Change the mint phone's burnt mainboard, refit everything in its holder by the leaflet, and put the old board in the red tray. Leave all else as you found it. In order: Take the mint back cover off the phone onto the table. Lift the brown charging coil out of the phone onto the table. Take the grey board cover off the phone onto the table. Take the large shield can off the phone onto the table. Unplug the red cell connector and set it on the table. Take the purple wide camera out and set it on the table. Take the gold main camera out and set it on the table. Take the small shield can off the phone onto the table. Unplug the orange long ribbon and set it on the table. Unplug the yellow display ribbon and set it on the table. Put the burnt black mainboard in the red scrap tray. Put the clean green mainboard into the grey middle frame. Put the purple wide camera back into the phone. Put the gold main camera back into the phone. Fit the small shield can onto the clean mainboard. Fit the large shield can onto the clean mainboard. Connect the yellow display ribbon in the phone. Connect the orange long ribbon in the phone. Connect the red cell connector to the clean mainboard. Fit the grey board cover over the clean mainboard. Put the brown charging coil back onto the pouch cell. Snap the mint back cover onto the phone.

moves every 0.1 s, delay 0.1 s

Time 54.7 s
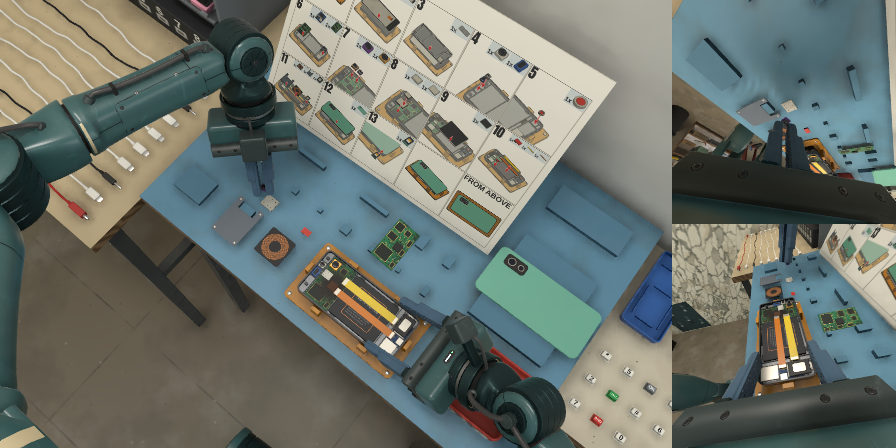C570 R516707290435555553562499578063e576675190 L471704341507590458599499514006e413644312

L473508530500493501500
L478514524500493500500
L487520514500494500500
L496522506500494500500
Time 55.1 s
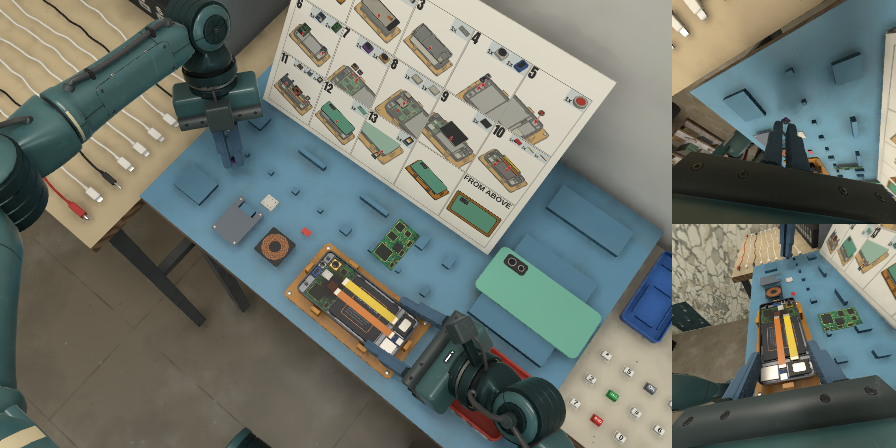C570 R516707290435555553562499578063e576675190 L461709350511590458597499524006e414646312

L501517502501494501500
L502510501501494501500
L501505501500496500500
hold
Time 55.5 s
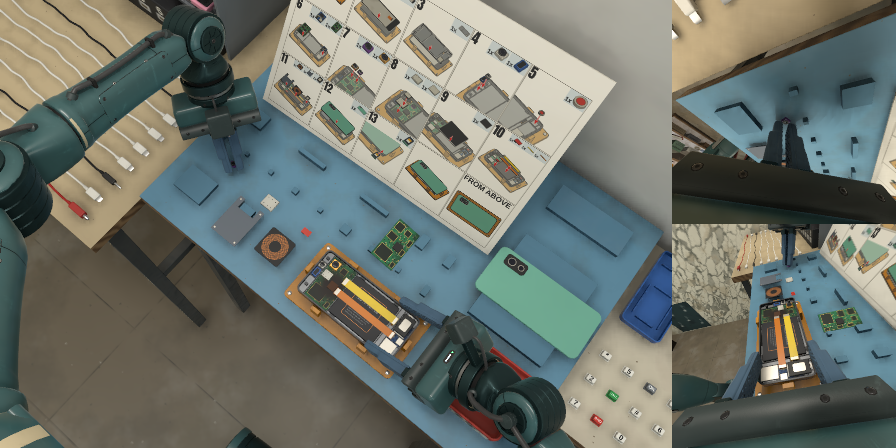C570 R516707290435555553562499578063e576675190 L461713350513591460595500531006e413648312

hold
L500501501
L500500501500500500505
hold
L501499500
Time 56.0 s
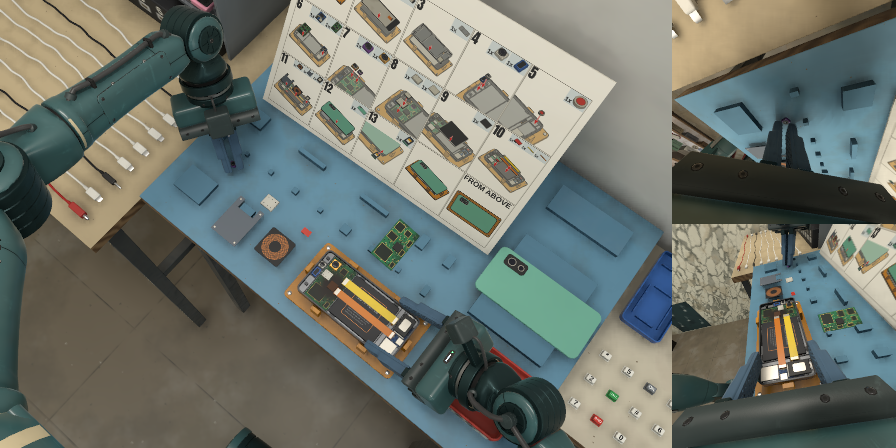C570 R516707290435555553562499578063e576675190 L461713350514590460595500532011e413648312

L501495500
L501489500
L502485499500503500500e497490502
L506483495500506500503
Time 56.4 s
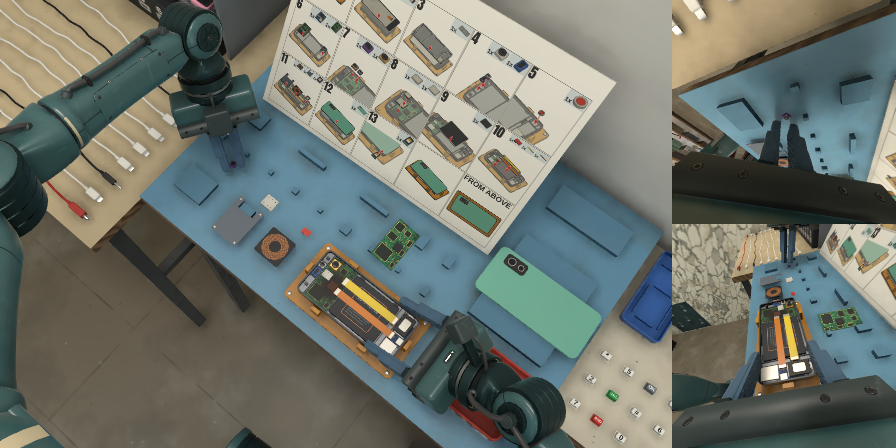C570 R516707290435555553562499578063e576675190 L461710350514591460595499531011e412645312

L515487485500507501500
L525493474499507501500
L530498469499508500500
L531500467500508500500
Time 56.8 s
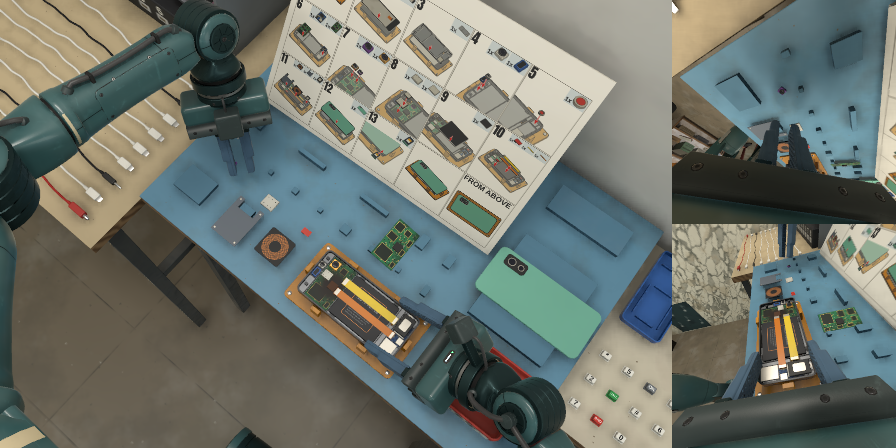C570 R516707290435555553562499578063e576675190 L467705344509591459597500523014e412644312

L531501467500507500500
L532501467499507500500
L532501468499507500500e516502502
L531501468500507500500
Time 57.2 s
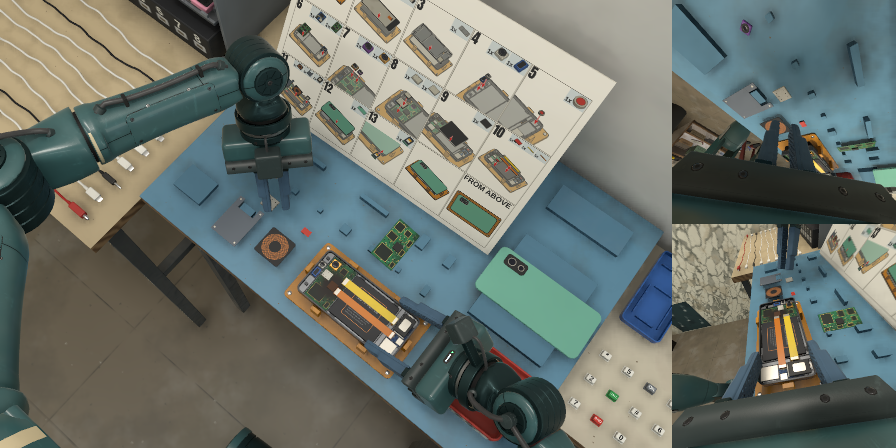C570 R516707290435555553562499578063e576675190 L482705328504591458599500510014e417646313

L530500469500507499500
L529501469499508499500
L525501474499508500500
L520502480500507500500
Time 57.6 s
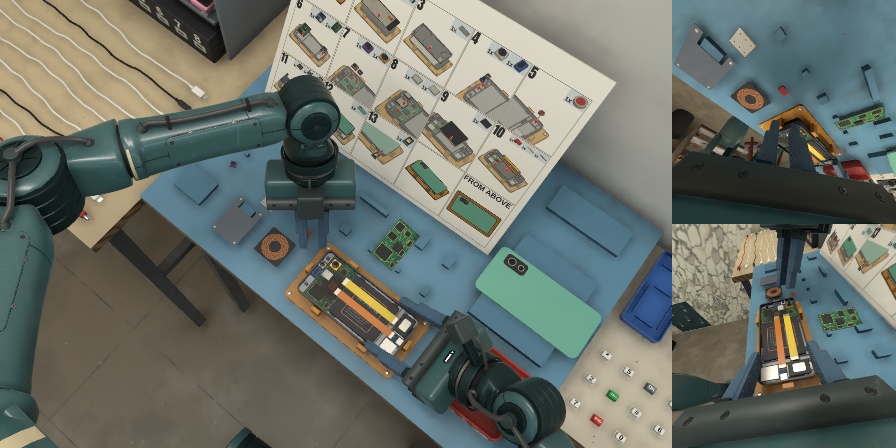C570 R516707290435555552562499578063e576675190 L495704315500591458600499499014e426648313

L513502487500507500500
L507503493500507500500
L503503498
hold
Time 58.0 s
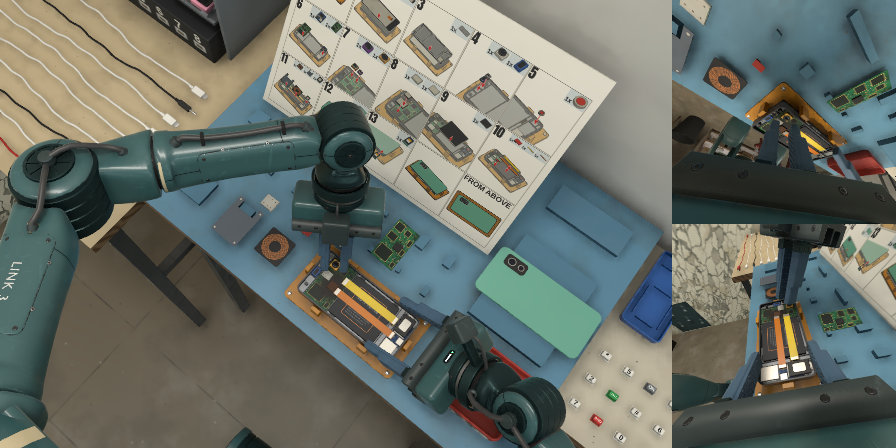C570 R516707290435555552562499578063e576675190 L500705310496591458599500489014e430649313

L501501501
hold
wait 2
L500503500499501500500
L499506500
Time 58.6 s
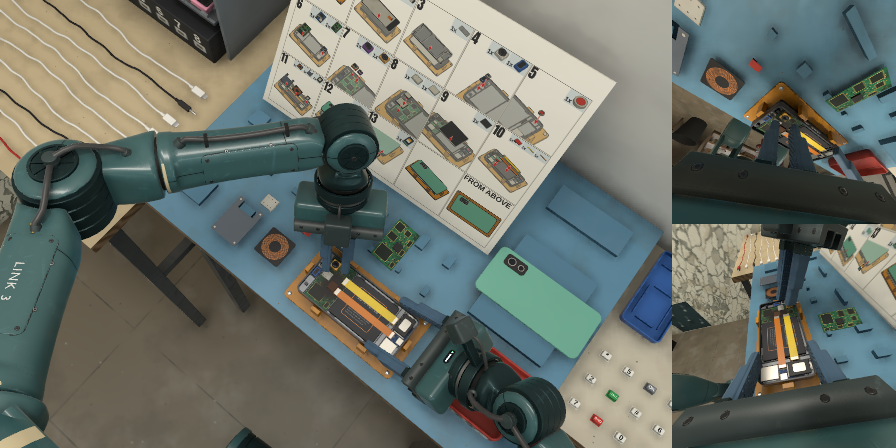C570 R516707290435555552562499578063e576675190 L500705310496591458599499489014e430649313

L499507500
L500506501
L501504501
hold
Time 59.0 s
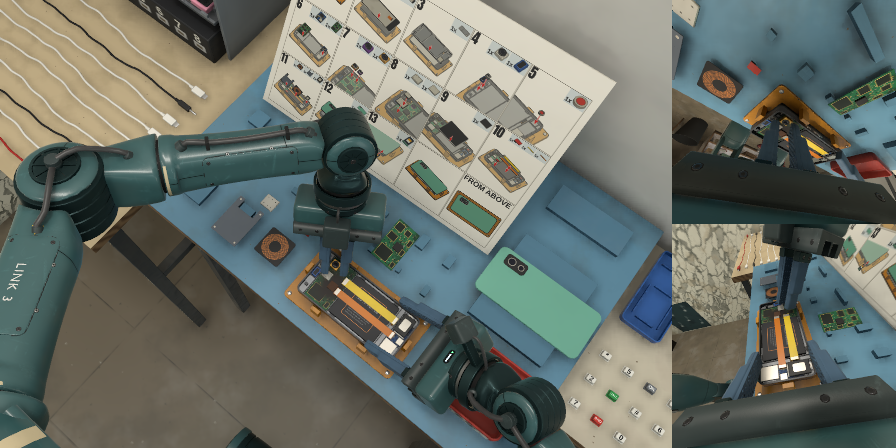C570 R516707290435555553562499578063e576675190 L500707310495590458599500488014e430650313

hold
L501502501500500500497
hold
L500503501500500500497
hold
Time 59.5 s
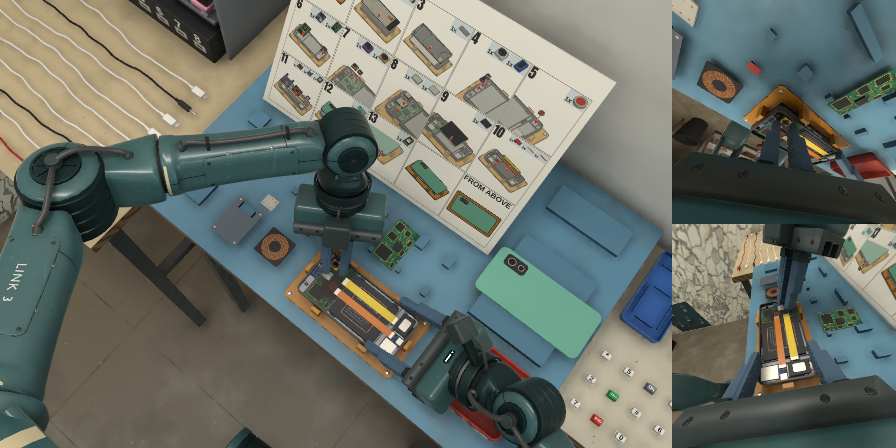C570 R516707290435555553562499578063e576675190 L500707310495590458599500488010e430650313

hold
hold
L502502501500500500497
L503502500
L504499500
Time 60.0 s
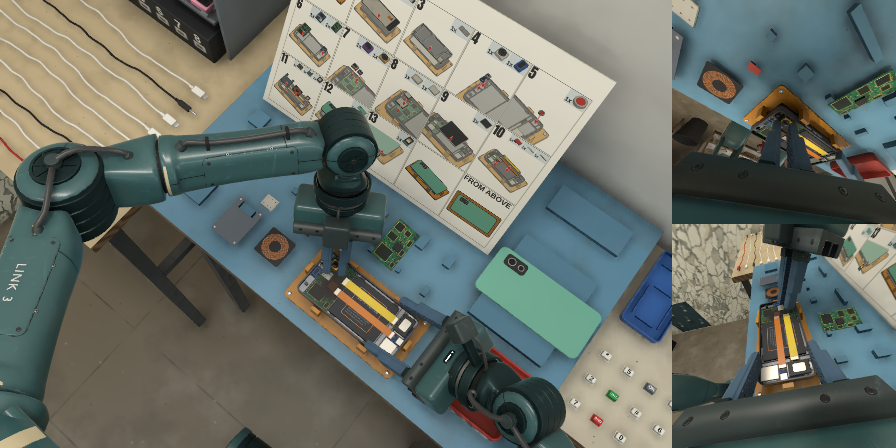C570 R516707290435555553562499578063e576675190 L500707310495590458599500488009e431650313

L504493500
L503491500
L501495501
hold
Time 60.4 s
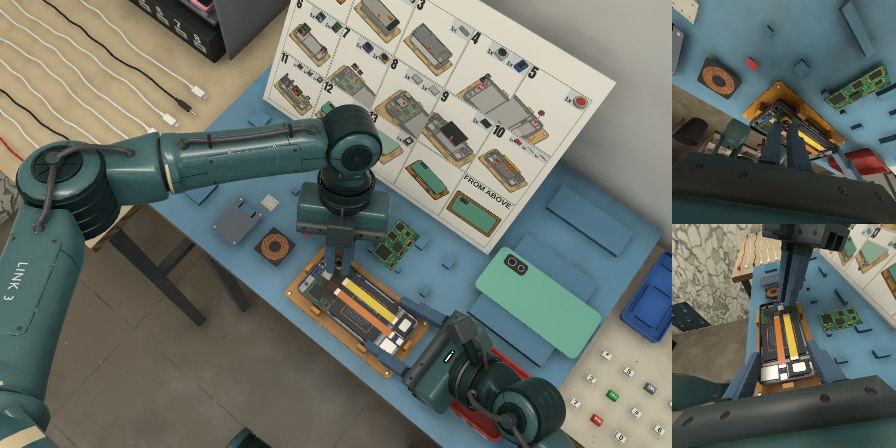C570 R516707290435555553562499578063e576675190 L501705309495591458599499488009e431649313

hold
hold
L496499508499494500500
L491497517499487500500
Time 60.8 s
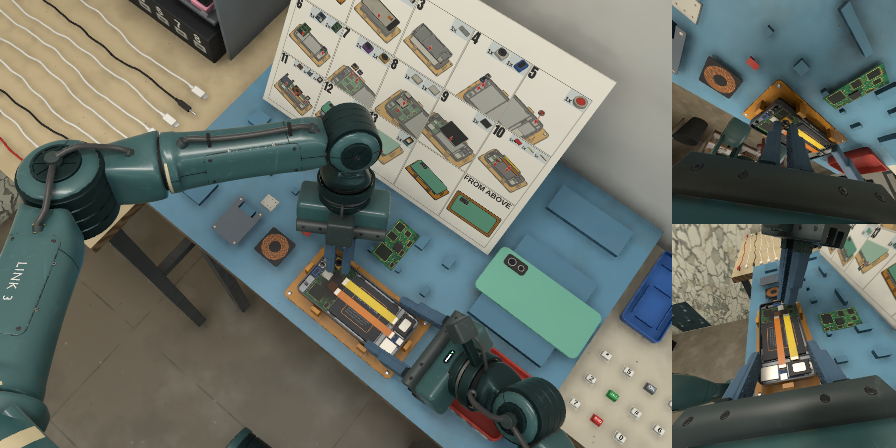C570 R516707290435555553562499578063e576675190 L500704310497590457600499491009e430649313

L485498528500484500500e481493502
L481500536500485501500
L479501540500485501500
L478501540500485500500
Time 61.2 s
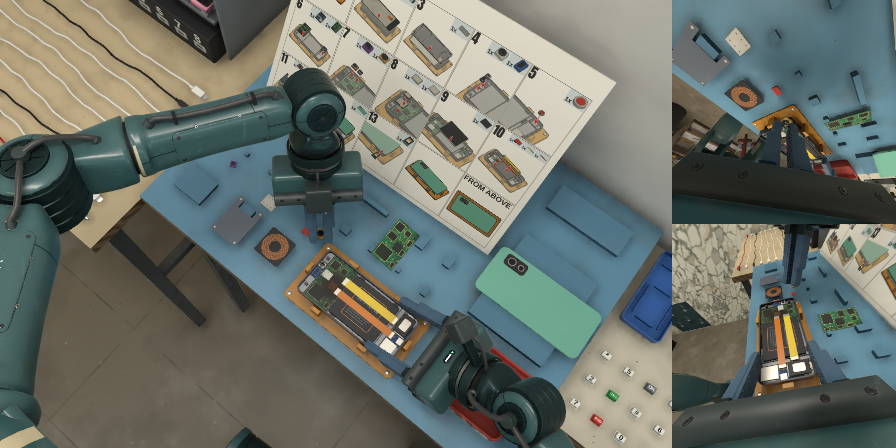C570 R516707290435555553562499578063e576675190 L492704324506590458599500514009e423647313

L478501540500485500500
L478503540500485500500
L481509535500484500500
L485515529500484501500
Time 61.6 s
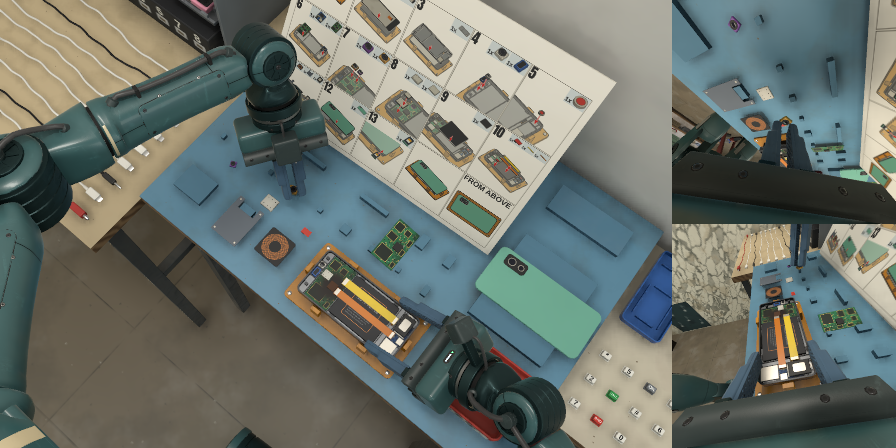C570 R516707290435555553562499578063e576675190 L483705340516590460593500536009e418646313

L492520517500485501500
L499521507501485500500
L501517502501485500500
L501510501500486500500e489500498
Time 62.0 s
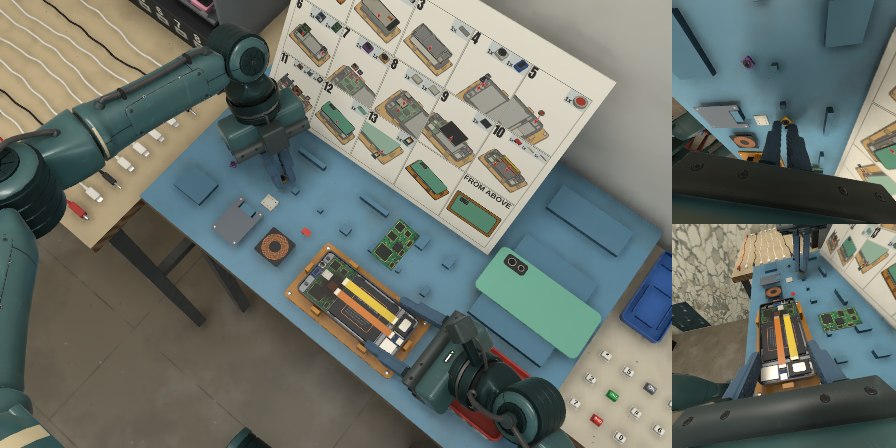C570 R516707290435555553562499578063e576675190 L481712344524590465583500556009e416649312

L501505501500491500500
hold
hold
L501501501500500500495
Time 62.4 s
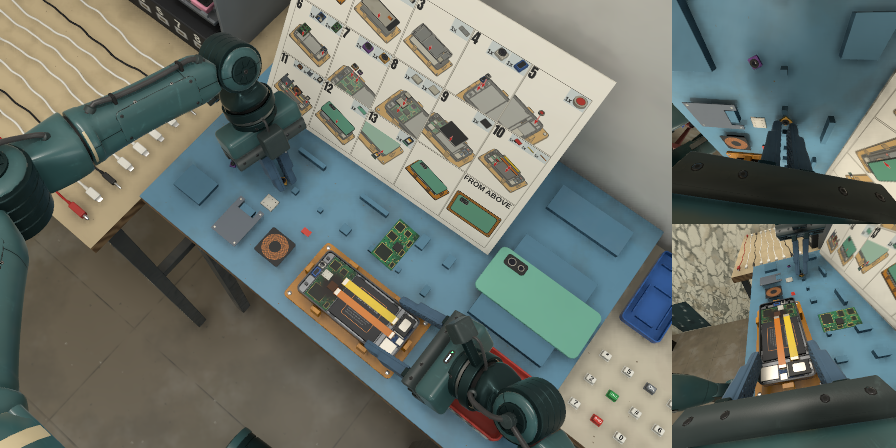C570 R516707290435555553562499578063e576675190 L481713344527590467578500562009e414649311

L501500501500500500514
L501500501500500500505
hold
hold
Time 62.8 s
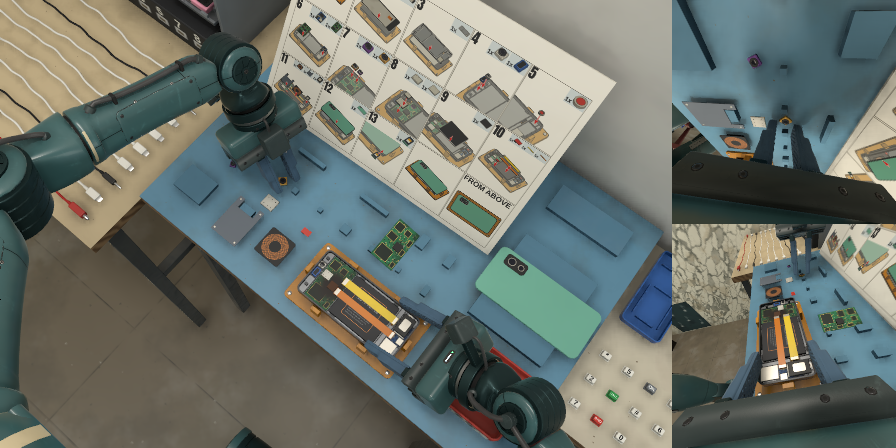C570 R516707290435555553562499578063e576675190 L481713344527591467578500562014e414649311

L500500501
L500495500
L501489500
L502484497500498501500
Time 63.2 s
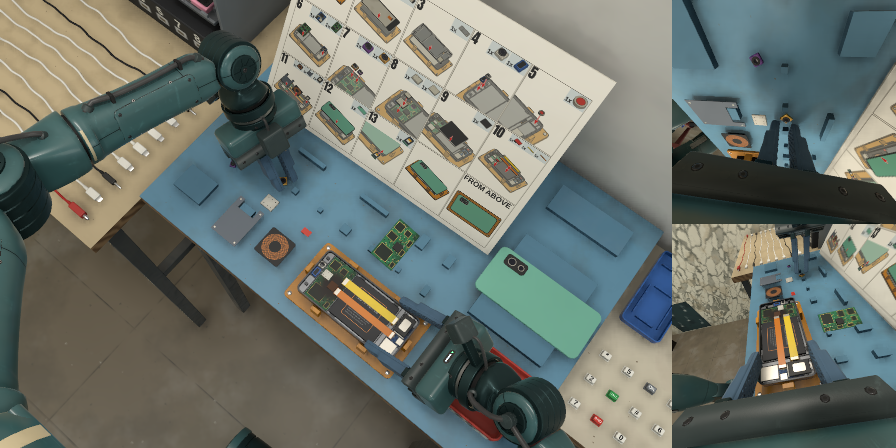C570 R516707290435555553562499578063e576675190 L481710344527591467578500562014e413648311

L505482492500496501505
L511487478500495501500
L517494464501495501497
L519499456501495501500
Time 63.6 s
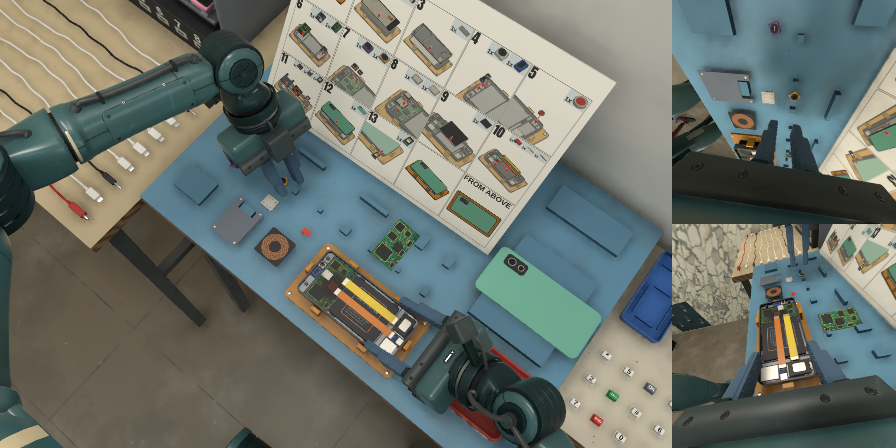C570 R516707290435555553562499578063e576675190 L484705337527591469575500567019e410646311

L520501455500495501500
L520501457500495501500
L520501458500495501500e500500500
L516501464500495500500e502499501
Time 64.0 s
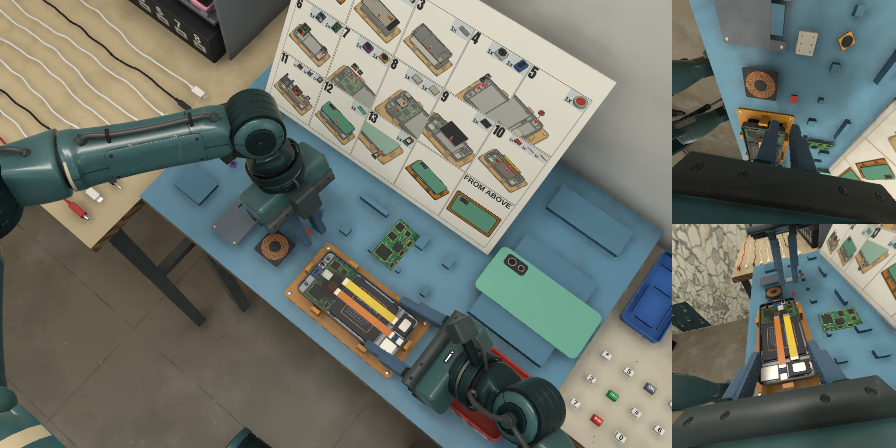C570 R516707290435555553562499578063e576675190 L494705317528592473569500573016e407646310

L513501472500495500500
L509502483500495501500
L506503490500495501500
L503503495
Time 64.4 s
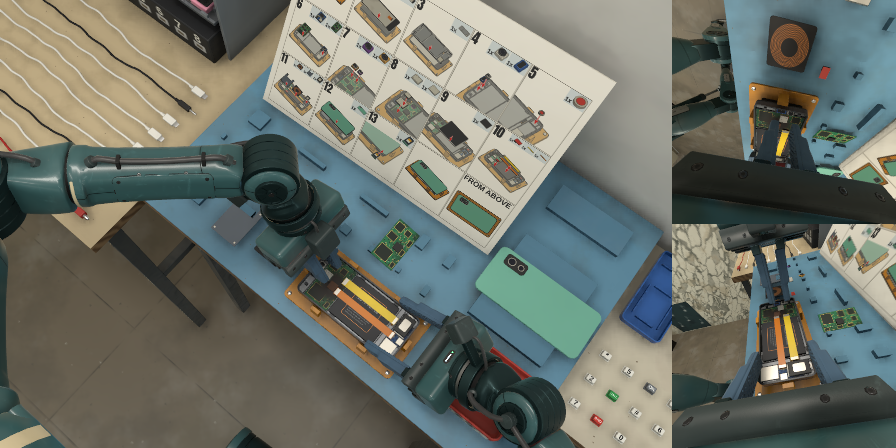C570 R516707290435555553562499578063e576675190 L498705308529593476563500578016e408647310

L501502499500499500500
hold
hold
L500503502500500500500
L500506502501500500500
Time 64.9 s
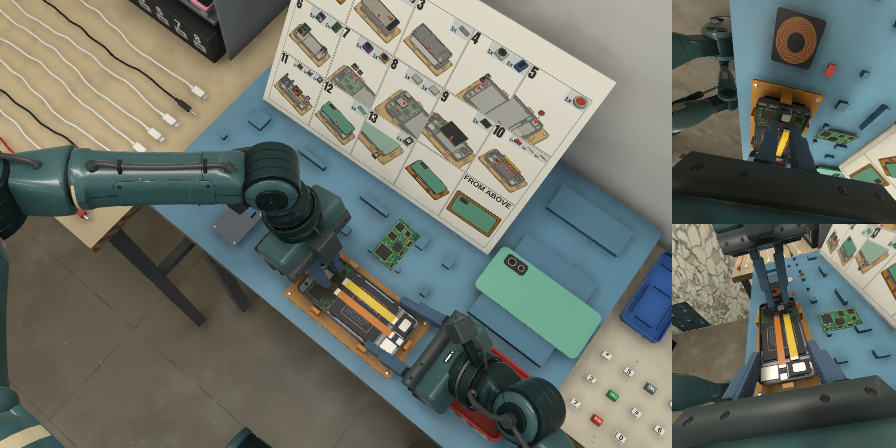C570 R516707290435555553562499578063e576675190 L498706307530593477562500578016e408647310

L501508501
L501508501
L501506501
L500503501
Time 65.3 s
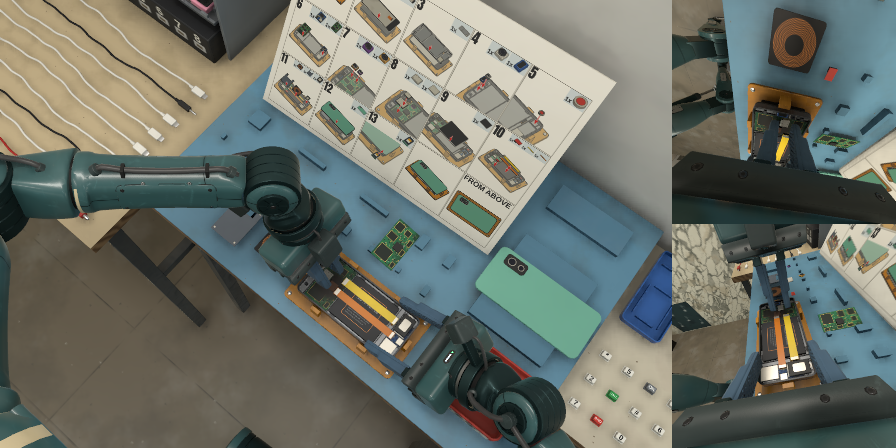C570 R516707290435555553562499578063e576675190 L498708308530593477562499578016e408648310

hold
L500501501500500500494
hold
L501501501500500500496
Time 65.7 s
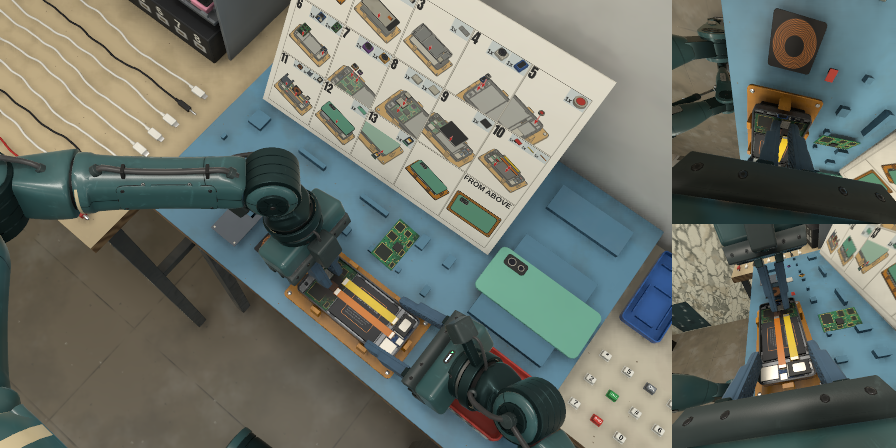C570 R516707290435555553562499578063e576675190 L498708308530593477562499578012e408648310

hold
L501500501499500500496
L501499501
L501498501500500500500
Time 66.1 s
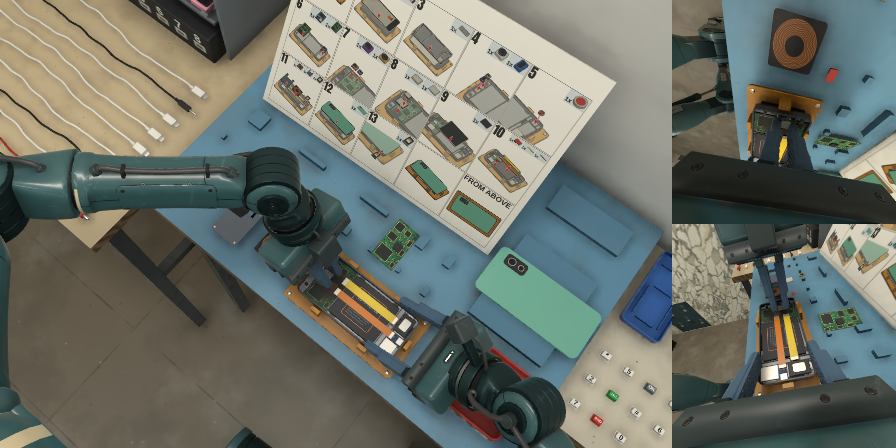C570 R516707290435555552562499578063e576675190 L498708308530593477562500578011e408648310

L501497501
L500499501
L500500501
L500500501
L500497501
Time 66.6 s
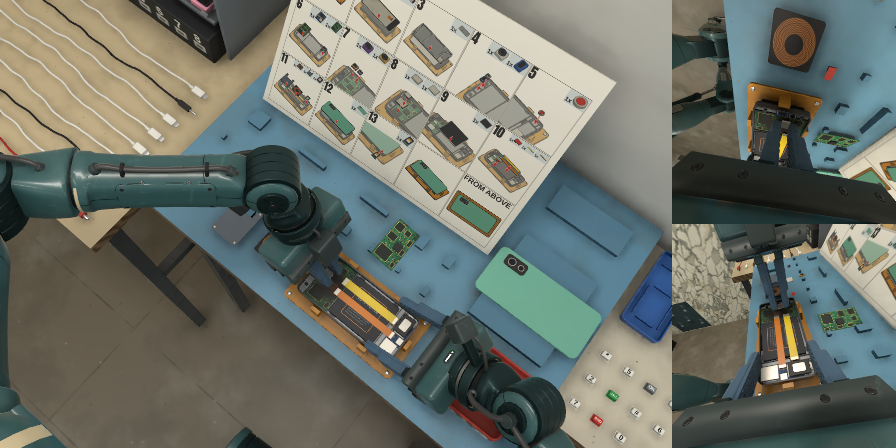C570 R516707290435555553562499578063e576675190 L498707308530593477562499578011e408648310

L500495501
hold
L501499500
hold
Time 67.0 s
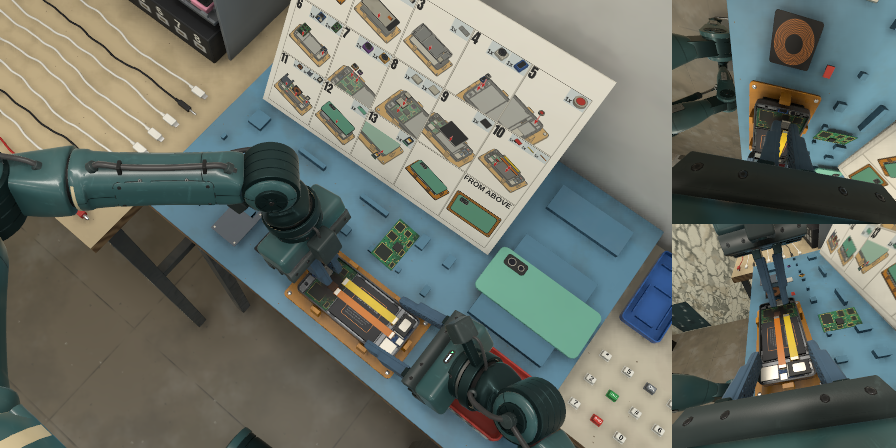C570 R516707290435555553562499578063e576675190 L498706308530593477562499578011e408647310

hold
L500501501
hold
L499501502500499500506
L495499508500497500500
L490498516500494500500
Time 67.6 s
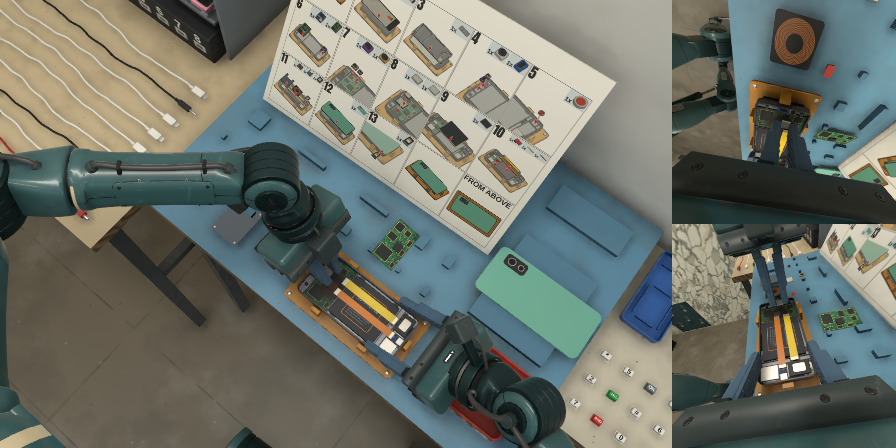C570 R516707290435555553562499578063e576675190 L498705308530593478562499579011e407647310

L483499525499493500500
L477500532499493500500
L473501537500493500500
L473501537500492500500
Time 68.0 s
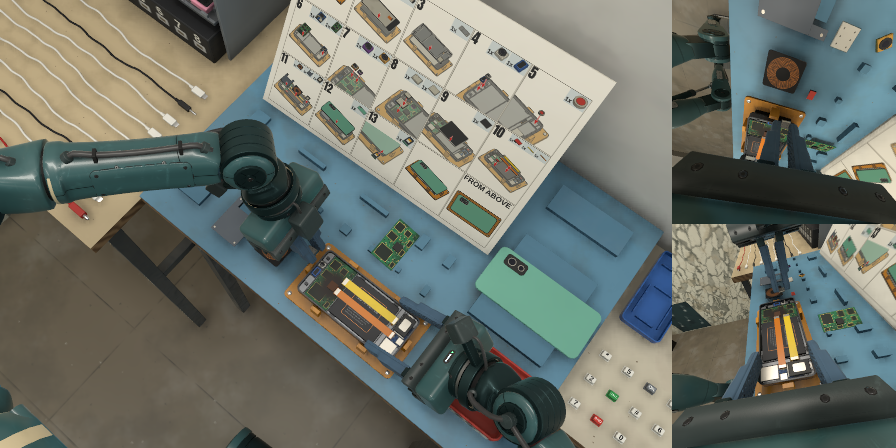C570 R516707290435555553562499578063e576675190 L490705319532593480553500585011e400644308

L473501537500492500500
L473501537500493500500
L473501537500493500500
L474503536500493501500e494495498
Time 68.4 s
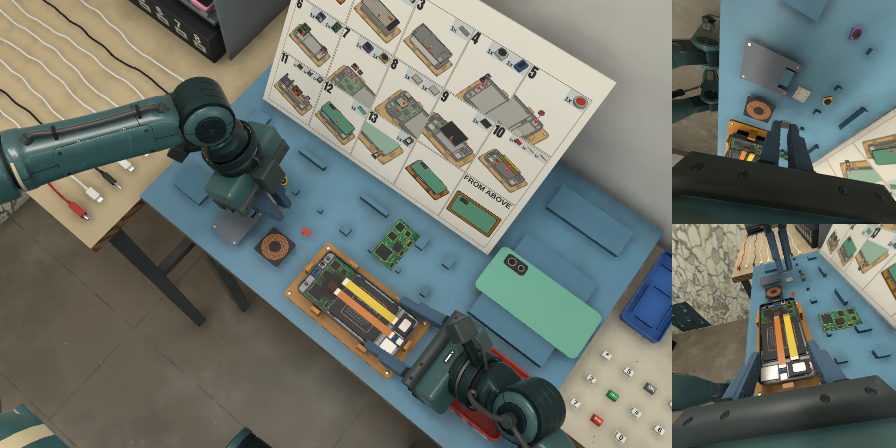C570 R516707290435555553562499578063e576675190 L478705334535592484544499590011e394643306

L478510531500493501500e497497499
L483517525500492500500e498500499
L490522515500492500500
L497522506500493500500
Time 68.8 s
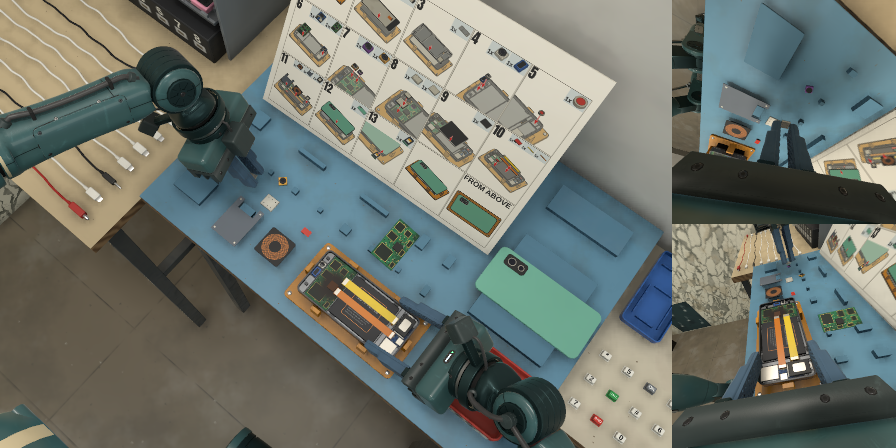C570 R516707290435555553562499578063e576675190 L469709346536592487533500594011e393642305

L501516501500493500500
L501509501500493500500
L500505501
L500504500500498500500
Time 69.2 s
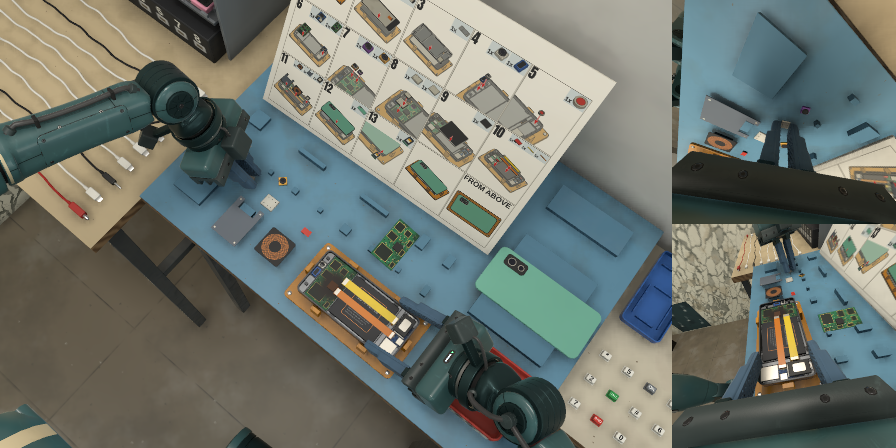C570 R516707290435555553562499578063e576675190 L469714346537592491524500597011e393643305

hold
L500504500
hold
hold
L500504500500501501515
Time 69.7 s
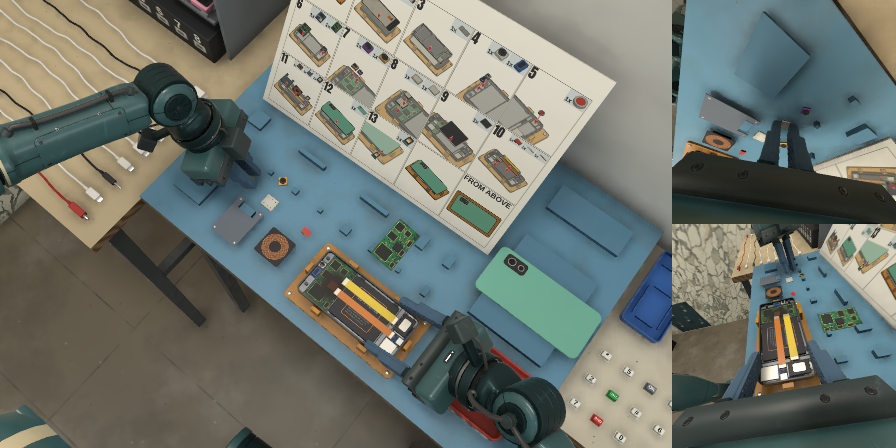C570 R516707290435555553562499578063e576675190 L468714346538592492523499597011e392643305

L500504500500501501508
hold
hold
L500501499
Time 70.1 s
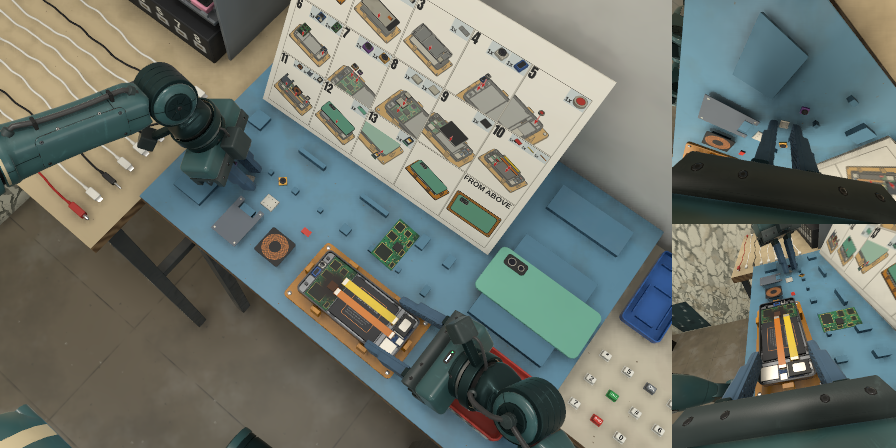C570 R516707290435555553562499578063e576675190 L468714347538592492523499597019e392643305

L500495499
L501487500499502500500
L502481500500504498500
L507481491501507497495
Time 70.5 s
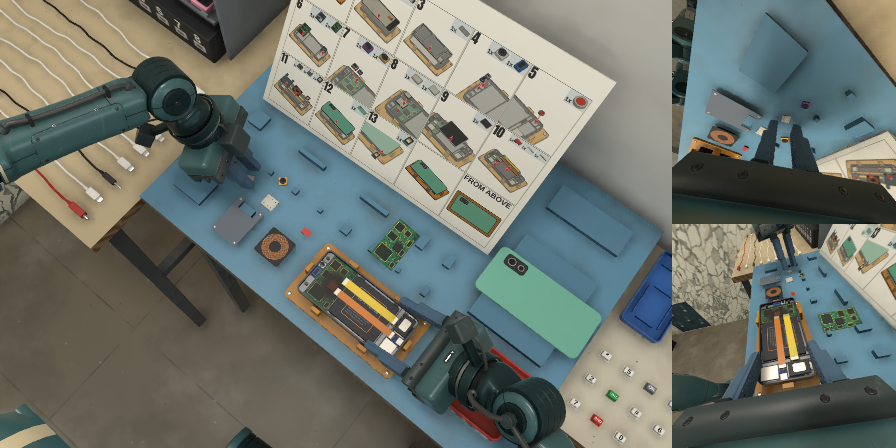C570 R516707290435555553562499578063e576675190 L469709346538592491526499597019e392642305

L516485478501508497500
L524491469500508497500
L527497465500507497500
L528500463501507497500
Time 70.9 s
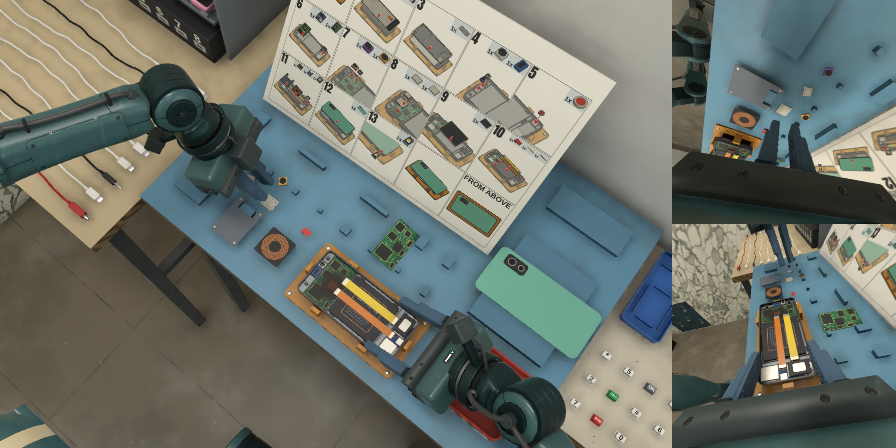C570 R516707290435555553562499578063e576675190 L477705334541590488537496593014e391642304

L528501462501508497500
L528501462500508497500
L528501462500507497500e512504505
L528500463500507497500
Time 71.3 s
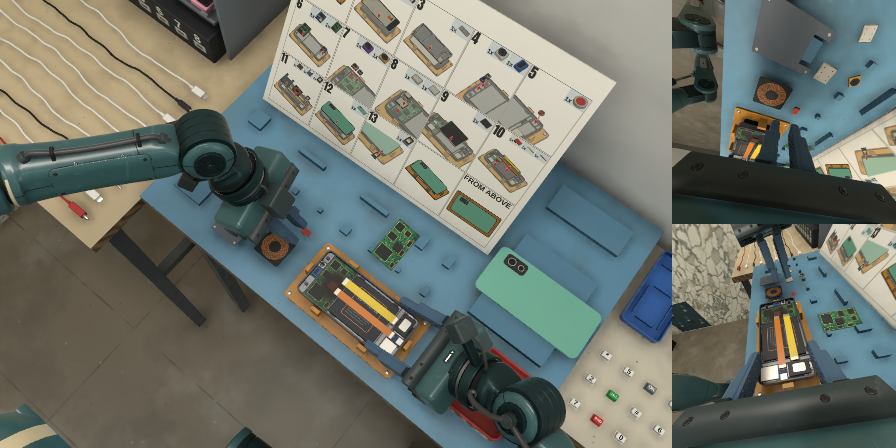C570 R516707290435555552562499578063e576675190 L489705318543589484546493588014e395644306

L527500465501508496500
L524501468501508497500
L520501474500507497500
L515501481500507497500
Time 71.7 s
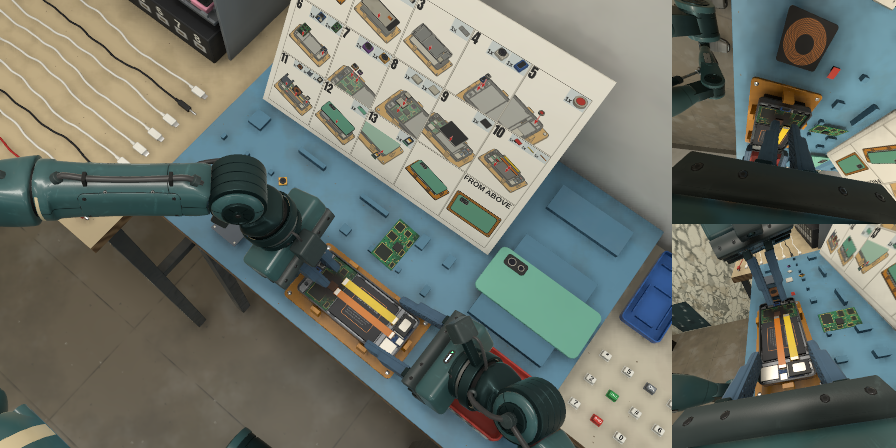C570 R516707290435555553562499578063e576675190 L499704306545587481555490583014e399646307

L509503488501508496500
L504503493501506497500
L501502498500503499500
hold
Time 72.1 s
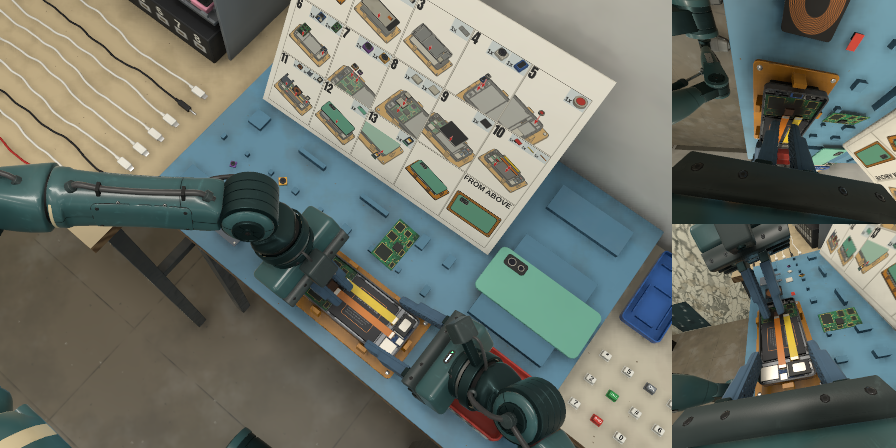C570 R516707290435555553562499578063e576675190 L502705301547586478562486578014e402648308

hold
L501501501
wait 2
L501503501499500500500
L501505501
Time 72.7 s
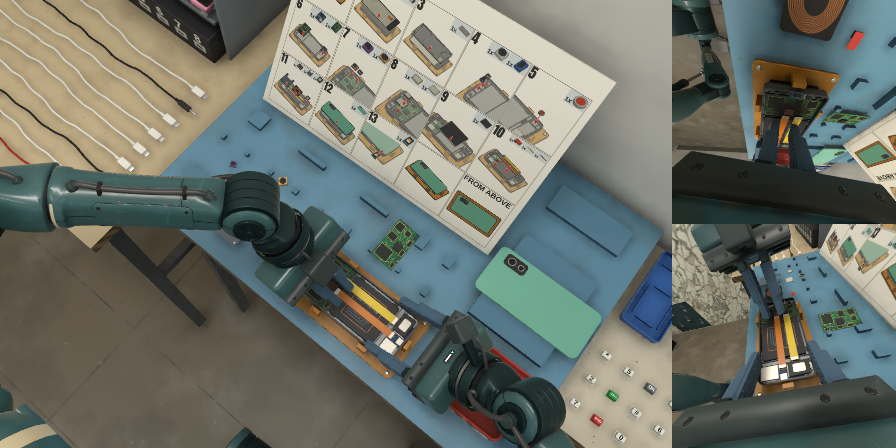C570 R516707290435555553562499578063e576675190 L502705301547586478562486578014e402648308

L501508501
L500508501
L500506501
hold
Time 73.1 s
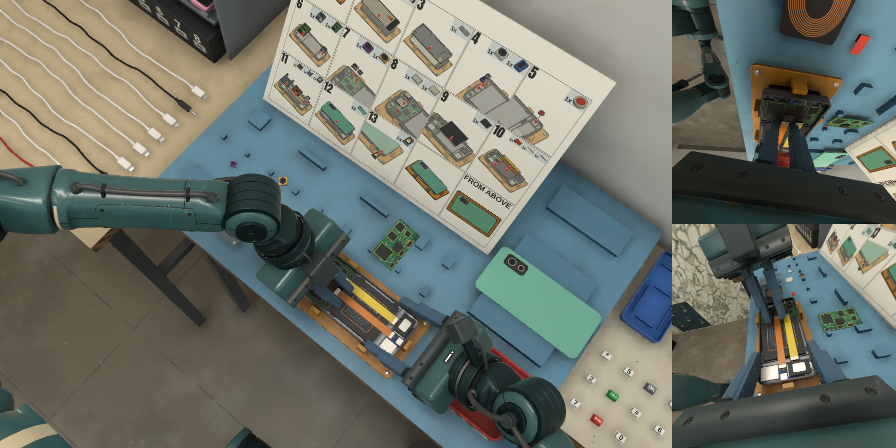C570 R516707290435555553562499578063e576675190 L502708301547585477562487578014e403649308

hold
L500502501500500501497
hold
L501502501500500500497
hold
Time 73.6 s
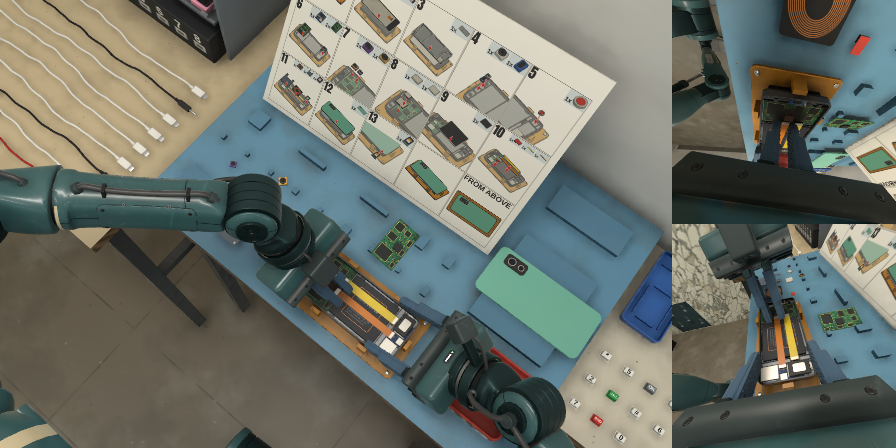C570 R516707290435555553562499578063e576675190 L502708301546586477562487578010e403650308

hold
hold
L500502500
L499502499
L498502498
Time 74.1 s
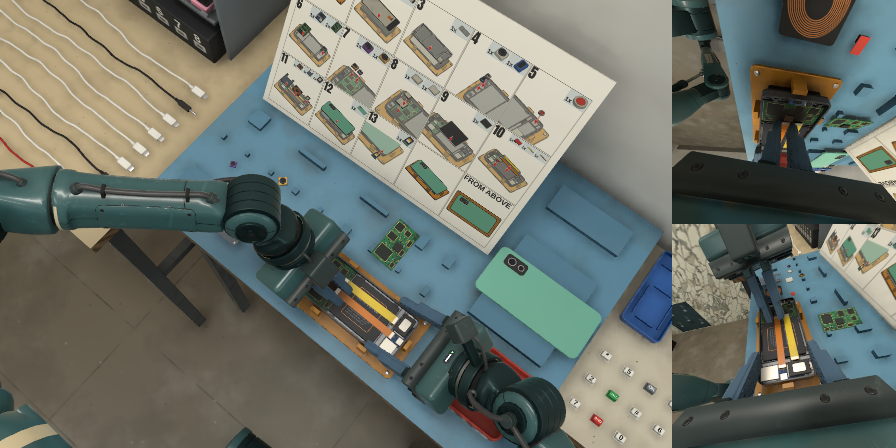C570 R516707290435555553562499578063e576675190 L502708301547585478562486578009e402650308

L498502497
L497502496499500501500
hold
L499502499499500501503
